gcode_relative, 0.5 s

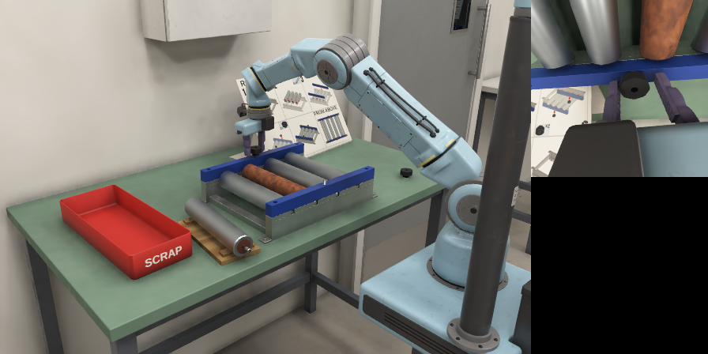R 677 76 112, 0 -2 -100, -12 99 -2, 44. Base. Camera -399 951 589, 71 -59 -38, -64 -77 -1

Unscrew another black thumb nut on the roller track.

G91 G1 X11.1 Y8.1 Z-0.2 A0.5 B0.3 C45.3 S0.0
